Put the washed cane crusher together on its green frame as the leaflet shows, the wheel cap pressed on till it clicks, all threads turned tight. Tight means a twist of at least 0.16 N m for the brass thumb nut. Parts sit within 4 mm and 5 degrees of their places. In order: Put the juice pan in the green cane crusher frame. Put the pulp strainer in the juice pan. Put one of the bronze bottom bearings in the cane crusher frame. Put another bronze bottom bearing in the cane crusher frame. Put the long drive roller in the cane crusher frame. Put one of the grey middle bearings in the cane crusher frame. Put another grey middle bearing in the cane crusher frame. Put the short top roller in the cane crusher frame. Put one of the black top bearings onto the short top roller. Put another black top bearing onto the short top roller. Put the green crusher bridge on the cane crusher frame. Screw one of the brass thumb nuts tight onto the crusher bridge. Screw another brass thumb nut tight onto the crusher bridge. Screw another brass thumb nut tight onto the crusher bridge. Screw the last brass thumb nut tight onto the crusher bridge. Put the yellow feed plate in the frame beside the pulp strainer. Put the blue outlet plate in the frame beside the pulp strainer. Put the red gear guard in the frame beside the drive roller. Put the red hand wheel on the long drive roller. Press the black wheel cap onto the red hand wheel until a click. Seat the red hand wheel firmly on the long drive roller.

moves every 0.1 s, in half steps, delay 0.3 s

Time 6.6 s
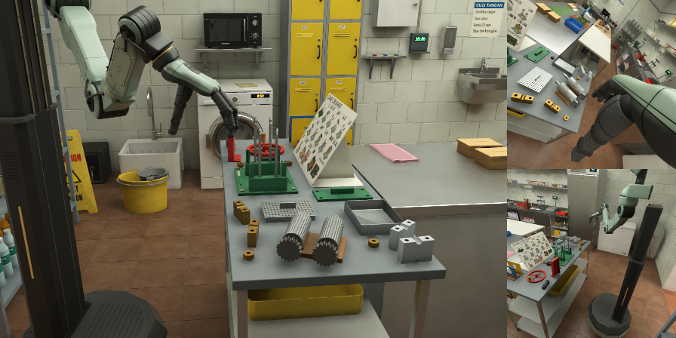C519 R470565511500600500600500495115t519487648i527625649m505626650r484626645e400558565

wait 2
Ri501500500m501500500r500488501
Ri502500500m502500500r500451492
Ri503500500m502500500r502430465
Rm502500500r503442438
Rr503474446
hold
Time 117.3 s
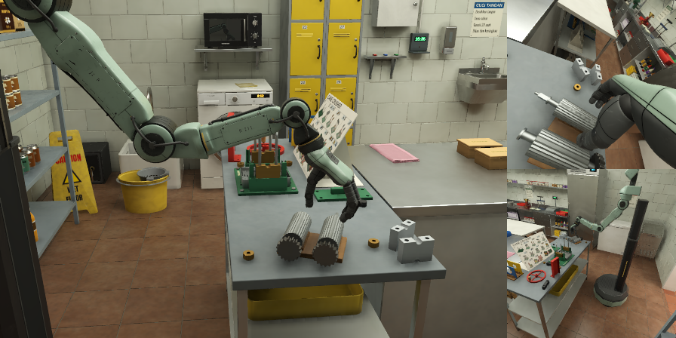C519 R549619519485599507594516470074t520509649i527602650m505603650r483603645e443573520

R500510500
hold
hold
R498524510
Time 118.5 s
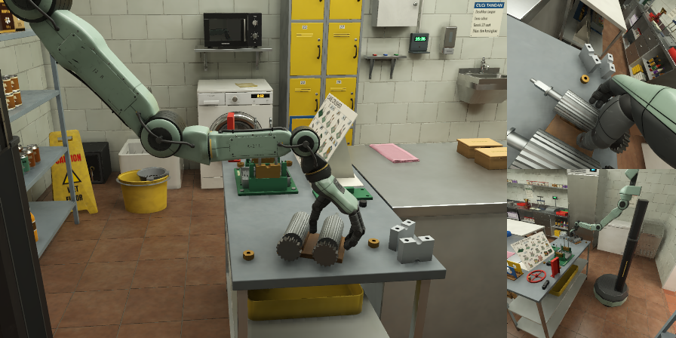C519 R551638519482598505594519473074t520509649i527602650m505603650r483603645e445571520

hold
R500500500
Rt500504500i500497500m500497500r500496500
Rt500505500i500495500m500495500r500495500
Rt500505500m500495500r500495500
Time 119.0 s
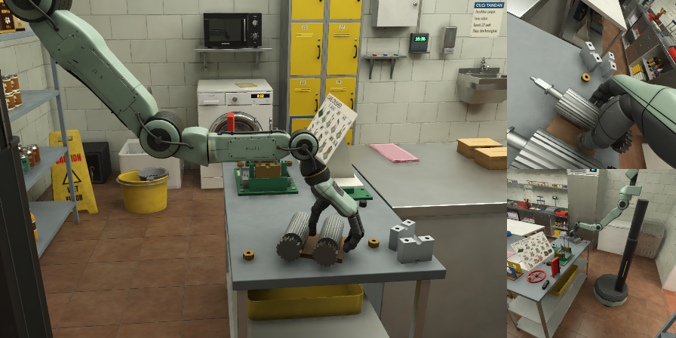C519 R551639519483598505594518473074t520509649i527602650m505603650r483603645e445571520

Rt500505500i500495500m500495500r500495500
Rt500504500i500495500m500495500r500495500
Rt500504500i500495500m500495500r500495500
Rt500504500i500495500m500495500r500495500
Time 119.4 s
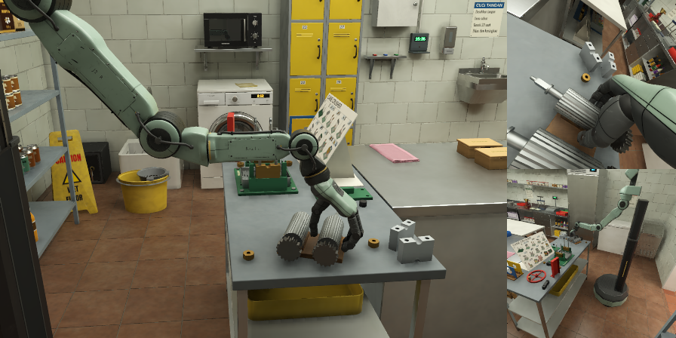C519 R551639519483598505594518473065t520514649i527598650m505598650r483598645e445571520

Rt500504500i500495500m500495500r500495500
Rt500504500i500495500m500495500r500495500
Rt500505500m500499500r500499500
Rt501519497i500491498m500496499r501497499
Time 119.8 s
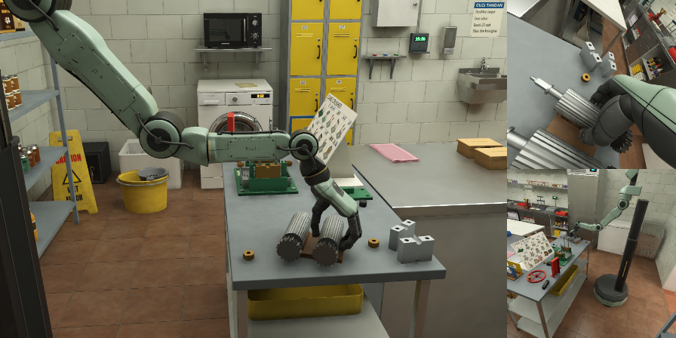C519 R551639519483598505594518473053t520519649i527591650m505591650r483591645e445571520

Rt502532492i500484496m500493497r501496499
Rt503536490i500481495m501491497r501495499
Rt503536490i499479495m501488497r500495499
hold
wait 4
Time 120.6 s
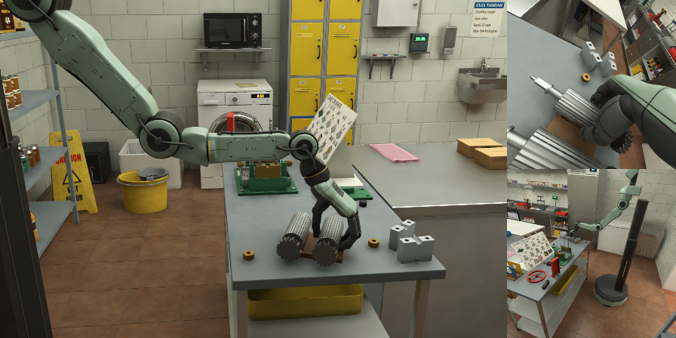C519 R551639519482598505595518473049t520522649i527589650m505590650r484590645e445571520

R500498502
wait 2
R500482502
R501464504
R504438513498492498500
R505420525496482497500
R506412546496472499500
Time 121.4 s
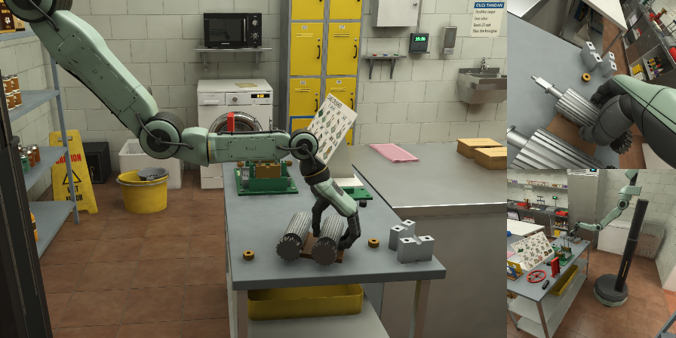C519 R550638519482598505594519473049t521522649i527590650m505590650r484590645e444571520

R506422564496466499500t500535490i500478495
R509436573496464499500
R507448569494462501500
R504452564494462501500
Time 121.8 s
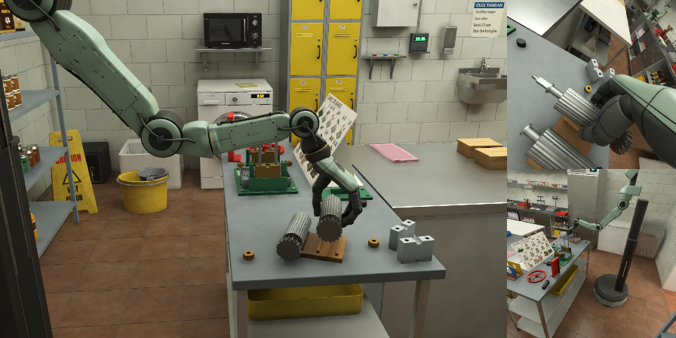C519 R552622528483599499598517491049t521522649i527590650m505590650r484589645e446570523

R503456560494464501500
R501460557494464501500
R501460557496464499500
R500462555496464499500
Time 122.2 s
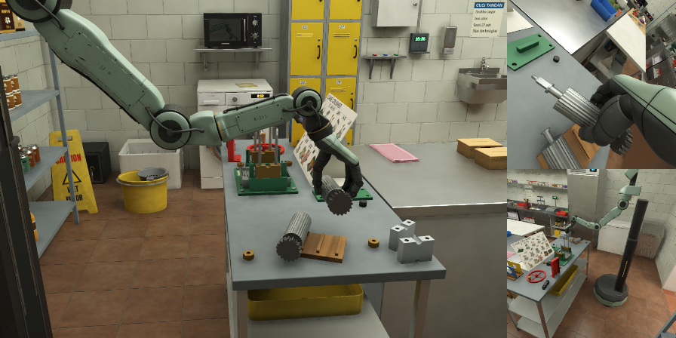C519 R553614542484598489597518518049t521522649i527590650m505590650r484590645e449567528

R498464553494464501500
R499462551494464501500
R497464550494464499500
R497466548494464499500
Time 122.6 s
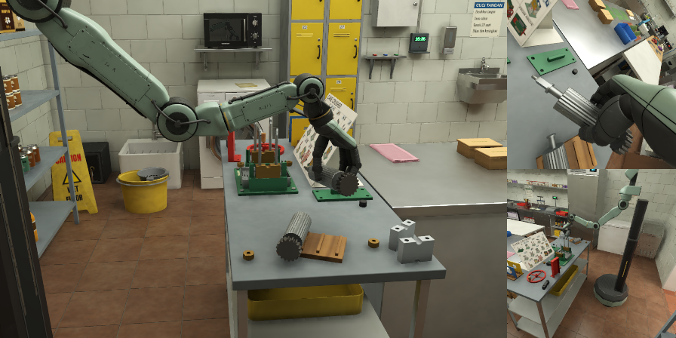C519 R554608554488597480588520543049t521522649i527590650m505590650r484589645e453563533

R495468548492464500500t499535490i500478495
R495466548492464500500
R493468548494464501500
R493468546494464499500
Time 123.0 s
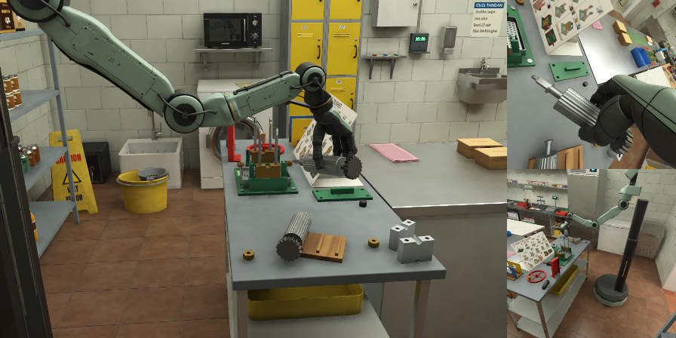C519 R554603564495596472573523565049t521522649i527590650m505590650r484590645e456558538

R491468545492464499500
R489470545492464500500
R489468545492464500500
R487470544492464500500
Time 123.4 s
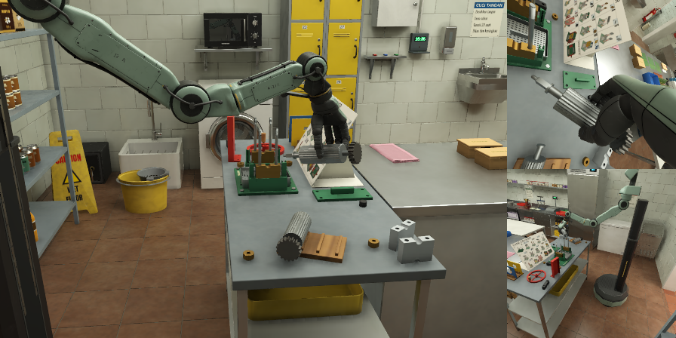C519 R553599573503594466555527579049t521522649i527590650m506590650r484590645e458555542

R487470544492464500500
R486472544492464500500
R484470544492464500500
R482472541492466500500
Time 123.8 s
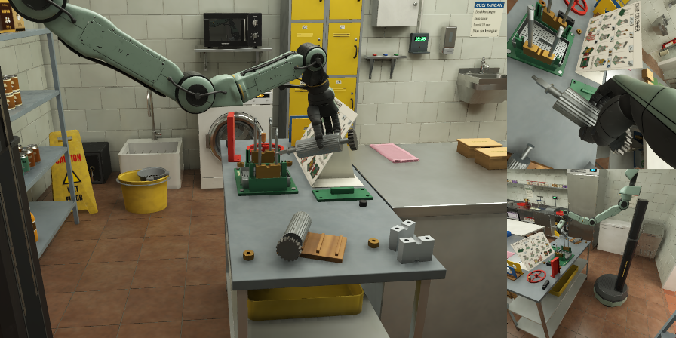C519 R552594584514591461528534590049t520522649i528590650m506590650r484589645e461548549

R482472539492468499500
R485482524496480499500
hold
R498490498
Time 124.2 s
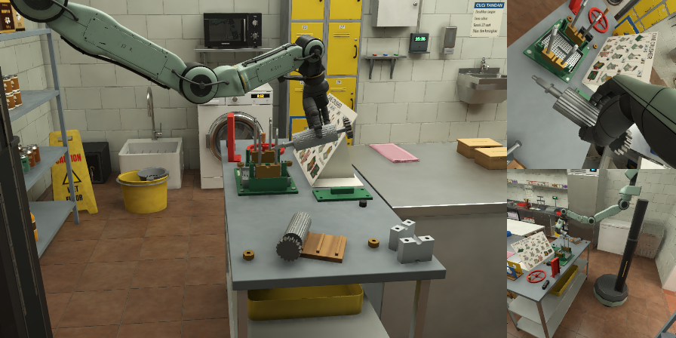C519 R549589593524589460504540592049t520522649i528591650m506590650r484589645e461544555

hold
R496488501500498502500
R486482518496484501500
R479476535492470499500
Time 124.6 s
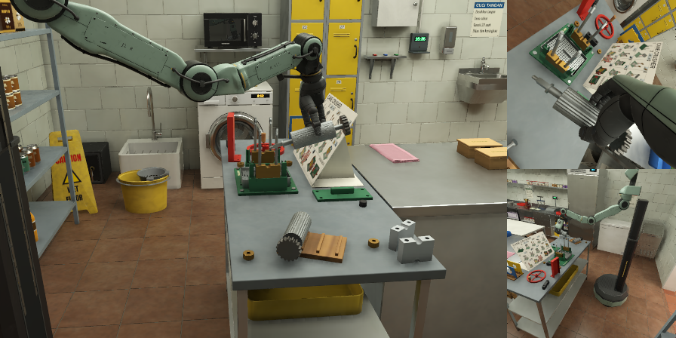C519 R549589594526588461501540592049t520522649i528591650m506590650r484589645e461544555

R473474544490464498500
R474474542490464500500
R472474540492464500500
R473474538492464500500
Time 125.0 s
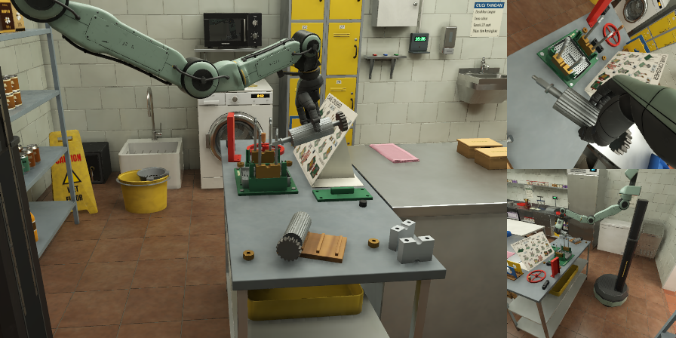C519 R546587600533587462484545588049t520522649i528591650m506590650r484589645e461541559

R469476537492464500500
R468474539492464500500
R464476538490464500500
R465476536490466500500
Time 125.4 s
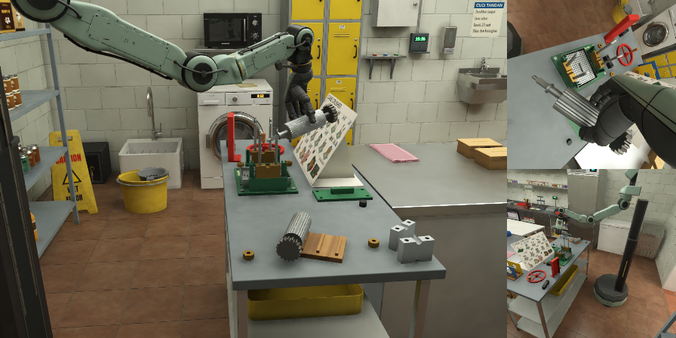C519 R541583609543584467461550577049t520522648i528591650m506590650r484589645e460538565

R463480536492466500500
R463480534492464500500
R461480535492464500500
R459480535492464500500
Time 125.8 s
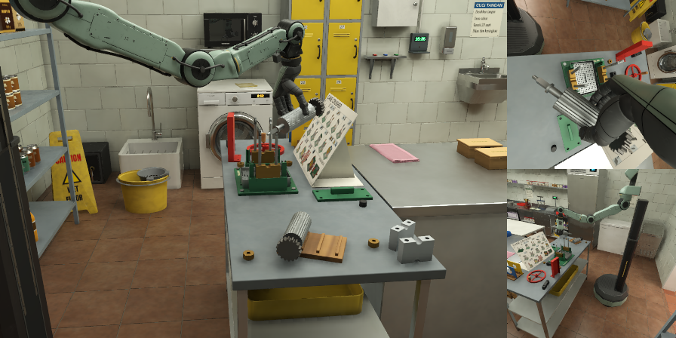C519 R535580617550582473444555562049t520522648i528591650m506590650r484589645e458537570

R457482535492464500500
R457484535492464499500
R457488535492464499500
R454492536492466500500
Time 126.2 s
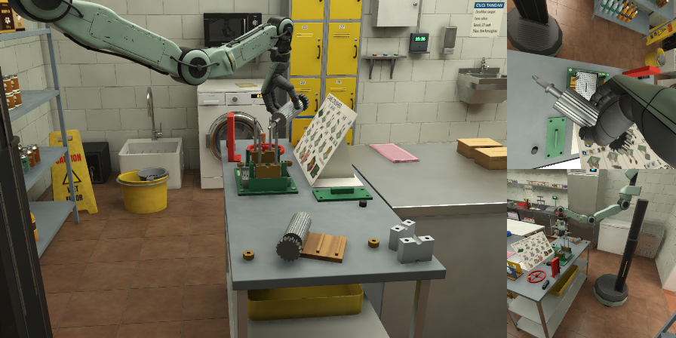C519 R527578626557581484428558538049t520522648i528591650m506590650r484589645e453537577

R452500536492466500500
R452508536492464500500
R453528532494464499500
R461546525494468499500
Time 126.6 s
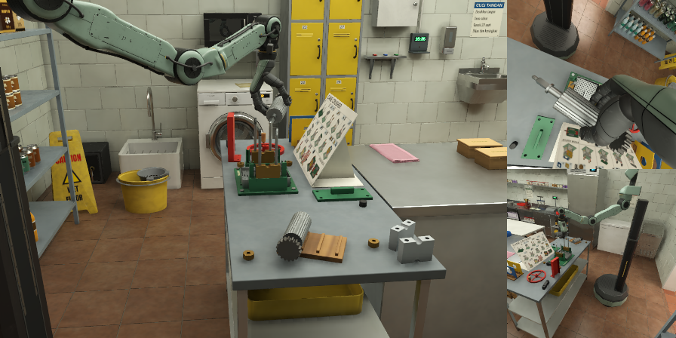C519 R519578634560580494422560516049t520522648i528591650m506590650r484590645e449537581

R473574513496482499500
R489588506
R494586499
R496570497t503535491
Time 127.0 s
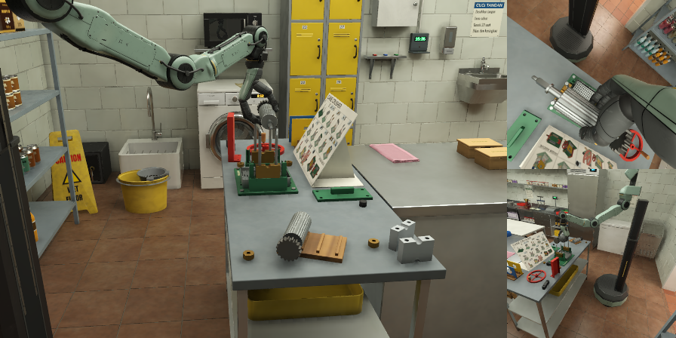C519 R510590641560580505421560493049t520522648i528591650m506590650r484590645e442543584

R496552497
R494538497
R496520497
R496508497
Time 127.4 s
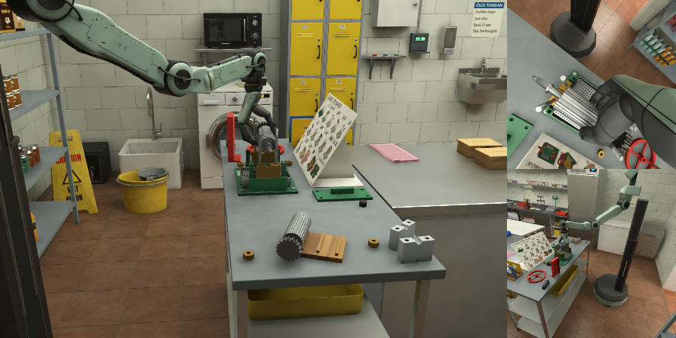C519 R510609642560580505421560493049t521523649i528591650m506591650r484590645e440546583

R498498500
hold
Rt500534490
hold
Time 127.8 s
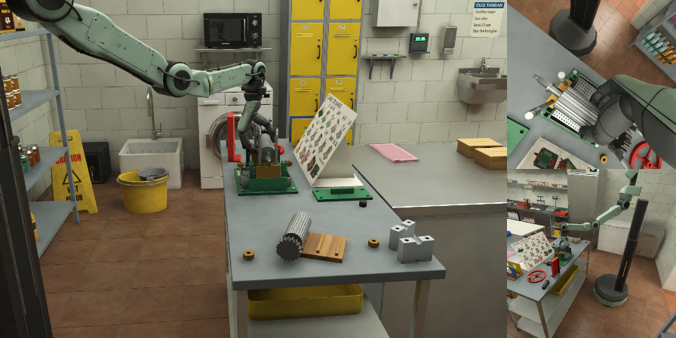C519 R510613641560580505421560493049t521523649i528592650m506591650r484590645e440546583

hold
R496492497
R495492495
R495490495
hold
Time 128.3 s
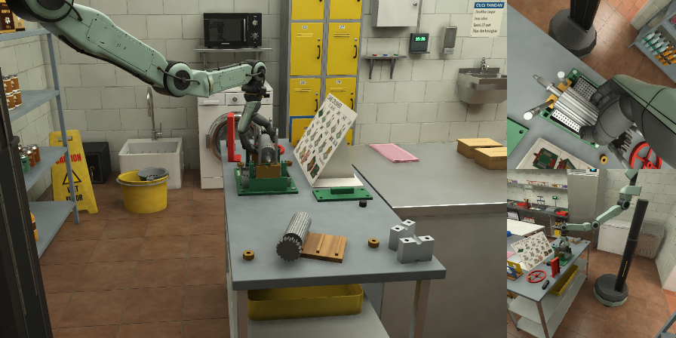C519 R510613642560580505421560493049t521523649i528592650m506591650r484590645e440546583

hold
hold
R494496501490496498500
R491502504484494497500t499534490
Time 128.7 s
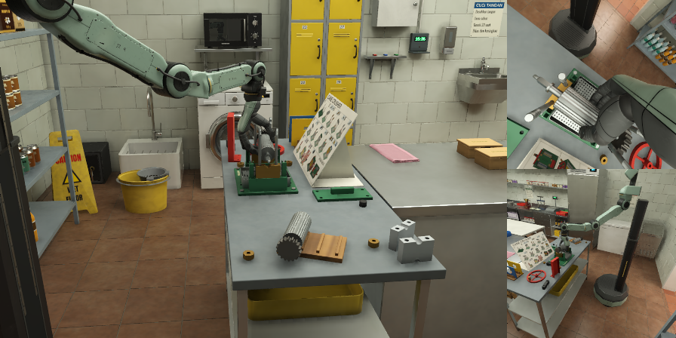C519 R510613641560580505421560493049t521523649i528592650m506591650r484590645e440547582

R491510504486496497500
R491518502492498499500
R494522499496500499500
R496518497
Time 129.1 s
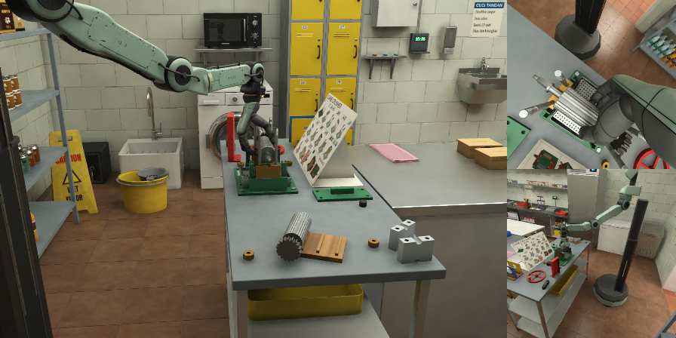C519 R509616642561579501422561486049t520523649i527591650m506591650r484590645e441541587

R498510498
R498506500
R496500499
hold
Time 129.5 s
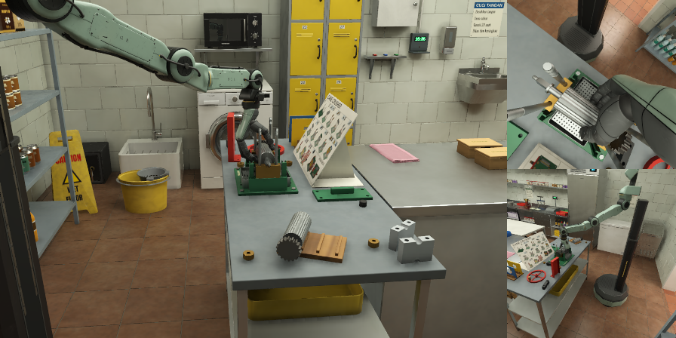C519 R509621642561579499422561485049t520523649i527592650m505591650r484590645e441537589

hold
hold
R498494498502496500500
R496496497506494501500
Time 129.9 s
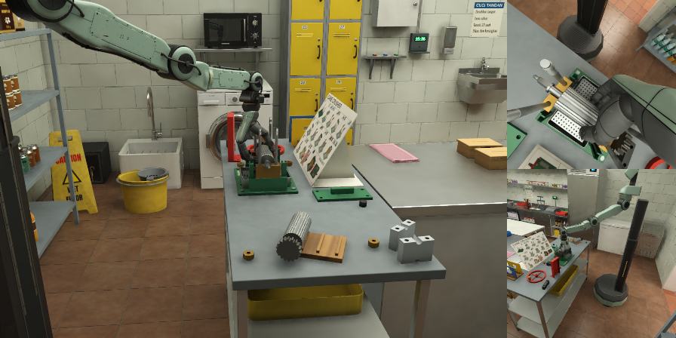C519 R509622642561579499422561485049t520523649i527592650m505591650r484590645e442535589

R496496497506494501500
R494494497504496501500
hold
Rt498534490
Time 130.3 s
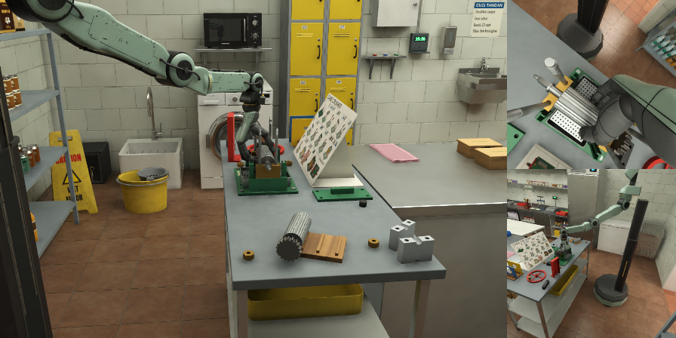C519 R509623641560580504422560485049t521523649i527592650m505591650r484590645e441541586

hold
hold
R496498499t499518496i500488498m500494498r500498500
R496496499t501500500i500499500m500499500r500499500
R494494499t500499500i500501500m500501500r500501500
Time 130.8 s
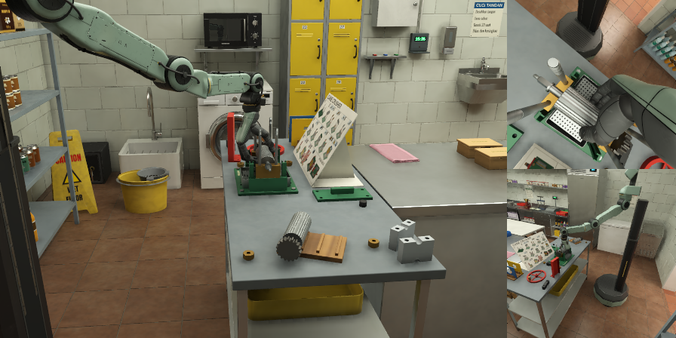C519 R509623641560580505422560486049t520523649i527592650m505591650r484590645e441543586

R494492501
R488488500500498500500i500501500m500501500r500502500
R482480497t500499500m500501500
R474468495t500496500i500504500m500505500r500505500
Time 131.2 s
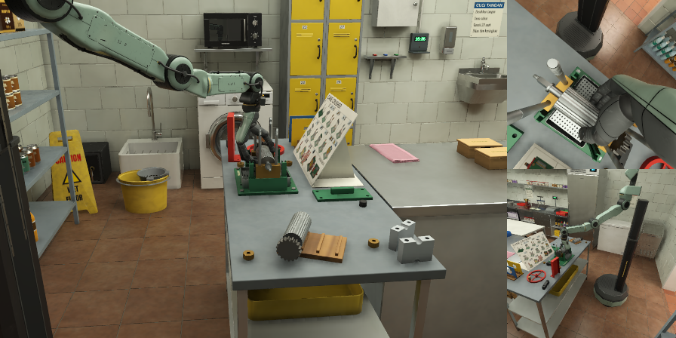C519 R509623641561579505422561485053t521521649i527593650m505592650r483590645e440542586

R466458496t499492500i500507500m500507500r500508500
R466460496t499491500i500508500m500508500r500509500
R472466497t499494500i500504500m500504500
R480476498i500501500r500502500
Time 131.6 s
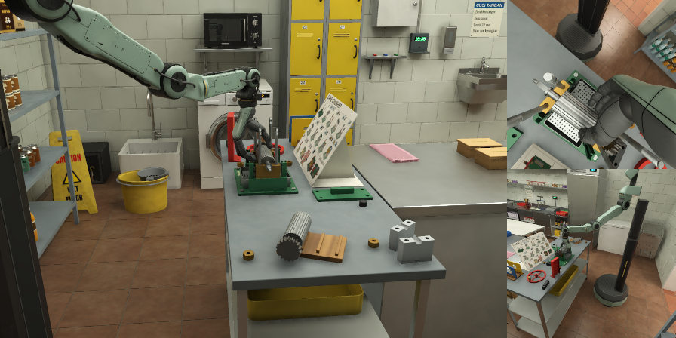C519 R504616641560579506422561485058t521518649i527596650m505596650r483594645e435551583

R488486498i500499500
R494492499
Rm500500499
hold
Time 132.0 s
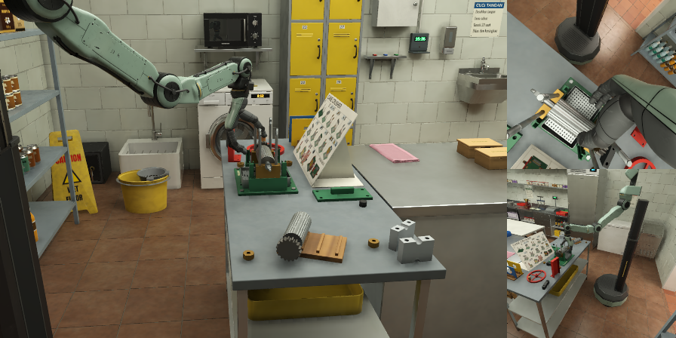C519 R499610641561579506422561485071t519511649i527602650m505601650r483601645e432555582

R500500498
hold
Rt500499500i499502500m500496499
Rt500492501i497510501m500477490r501486497
Rt500484500i495515500m501459470r501463481
Rt500480499i494515499m502460451r502450453
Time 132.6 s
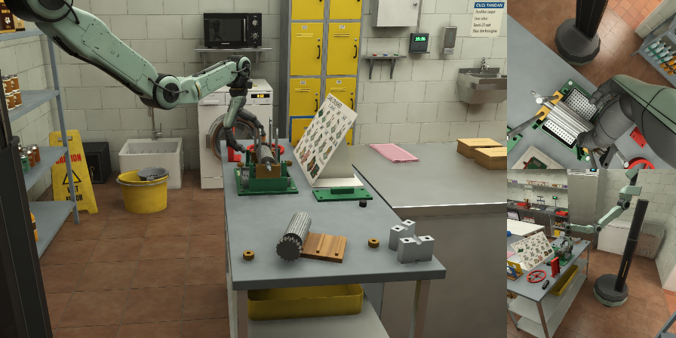C519 R498609640560579505422560485071t519511649i527601650m505601649r483601645e432555582

Rt500484498i495514497m504477459r502467447
Rm502493475r501487459
Rm500499489r501498481
Rm500500494r501499492
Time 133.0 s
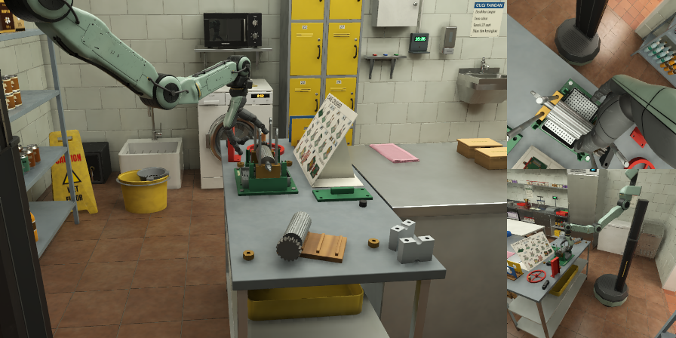C519 R498609640560579505422560485074t519495649i522617651m507559617r485561622e432555582

Rt500501500i500499500
R500488500500502500500t500503501i500497501
R502472498500504500500t500501500i500499500
R507460493504512501500
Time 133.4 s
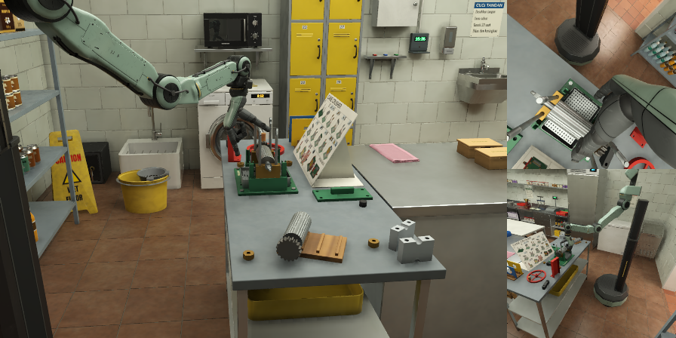C519 R498609640560579505422560485083t519487647i519625648m508552590r487548580e432555582

R514454488506520501500
R524450482508528501500
R533450476510532502500
R539454469509534504500
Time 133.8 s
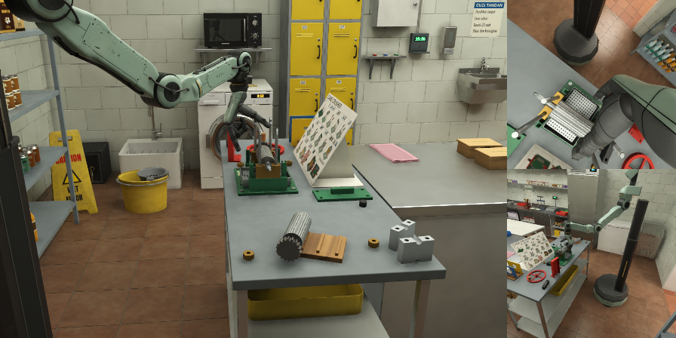C519 R498604640561579503421561489080t519489648i519623649m508552590r487548580e433554582

R539456469509534504500
R539458469509534504500
R539462467509534504500
R541464465511534504500
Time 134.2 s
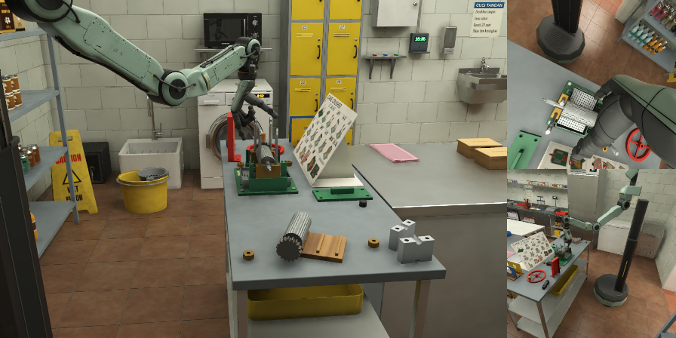C519 R506592633559581494421559515081t519488648i519624649m508552590r487548580e440551579

R539466465511534504500
R540468463509534506500
R540468463509534506500
R540470461509534506500
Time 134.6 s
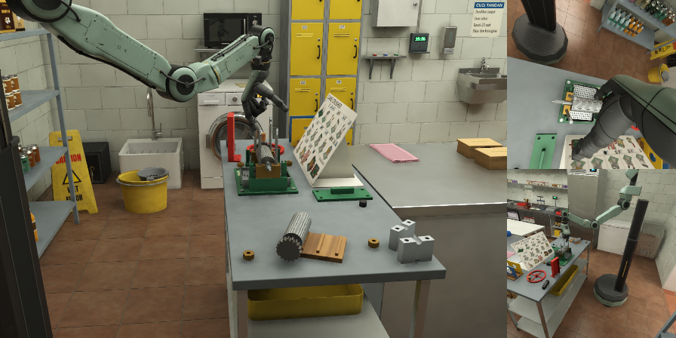C519 R513585627554583487425555537081t519488648i519624649m508552590r487548580e446548575

R538474460511534506500
R538474458511534508500
R539476456509534508500
R537480454509534508500
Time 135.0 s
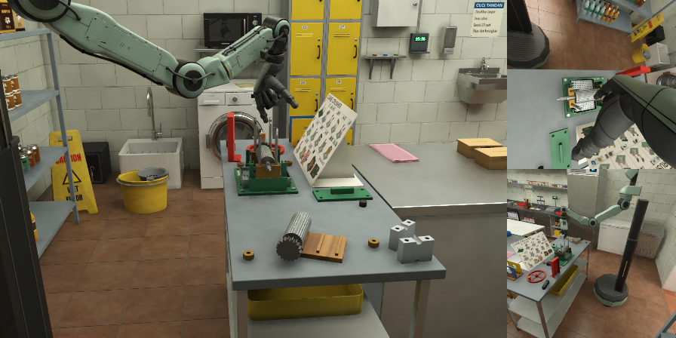C519 R522578618546587479435548559081t519488648i519624649m508552590r487548580e453544570

R535482454509534508500
R536484452509534508500
R536488450509532508500
R534490447509532508500
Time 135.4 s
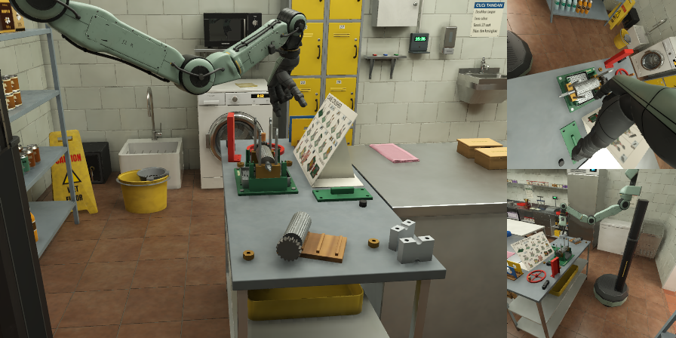C519 R529573609534591476451539578081t519488648i519624649m508552590r487548580e459541563

R534490447509534508500
R532494447509534508500
R530498447508534510500
R531500445510534510500
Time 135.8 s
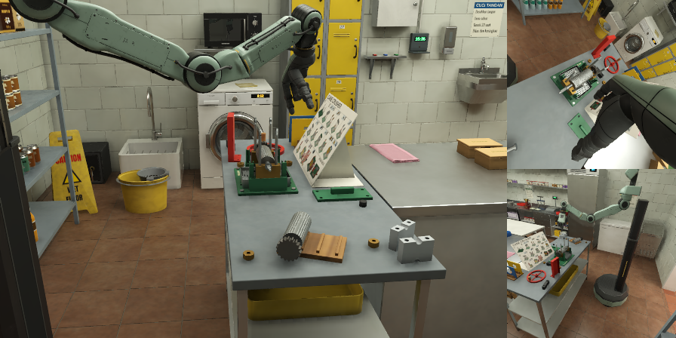C519 R538570596520595475473530591081t519488648i519624649m508552590r487548580e466538553

R531500443509534508500
R530502440509534508500
R527504442509532508500
R526508440509532508500
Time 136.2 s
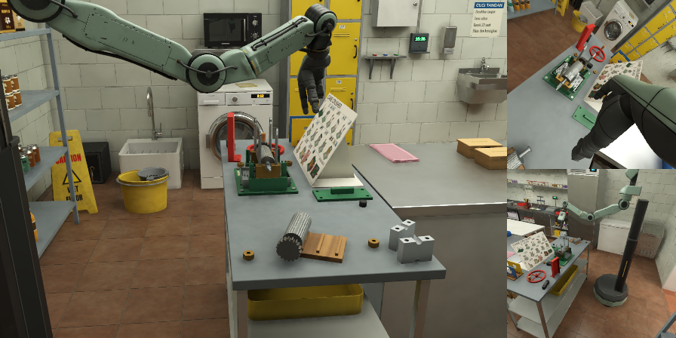C519 R544570584507597478496522597081t519488648i519624649m508552590r487548580e469537544

R528510438509534508500
R529512434511534508500
R527512434511534508500
R528516430511534508500
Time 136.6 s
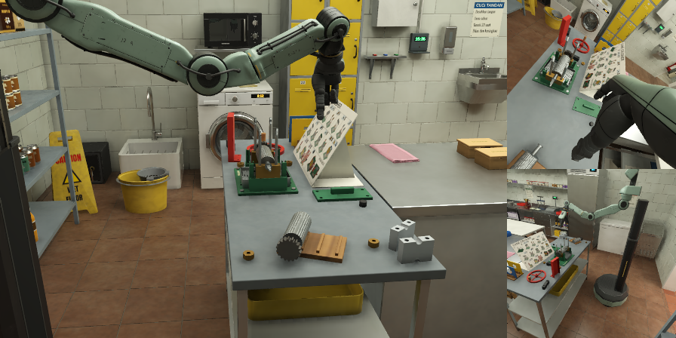C519 R550571572496599484520516597081t519488648i519624649m508552590r487548580e471537535

R528518428511534506500
R529520422511532506500
R530522416511532504500
R531526410514532503500
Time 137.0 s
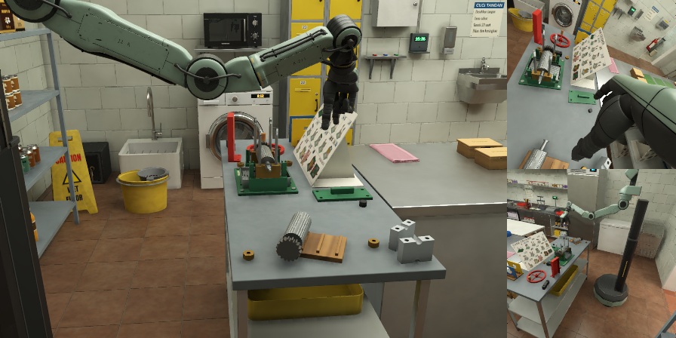C519 R555574559487599493541511591081t519488648i519624649m508552590r487548580e472537527

R530532406514530503500
R527530411510526502500
R524526425508520500500
R519520443506514499500
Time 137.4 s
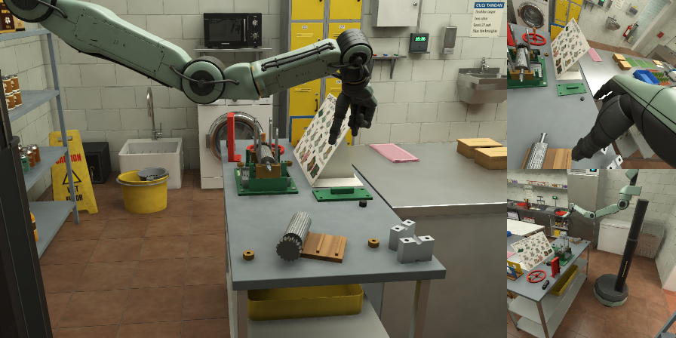C519 R562580539482598509564505577081t519488648i519624649m508552590r487548580e472537512

R514516458504508499500
R510512471502504498500
R506508481500504498500
R502506490
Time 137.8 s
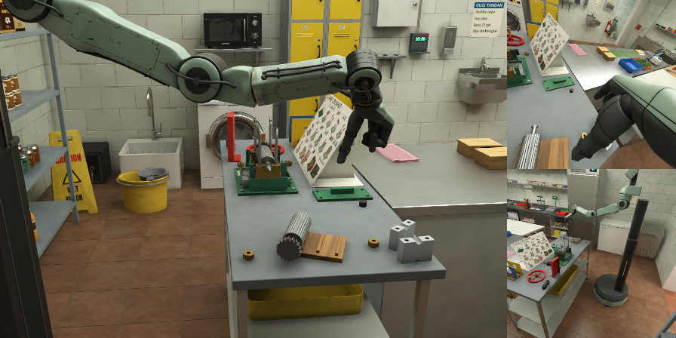C519 R567585524483597517574501568081t519488648i519624649m508552590r487548580e473533504

hold
hold
hold
R500500500
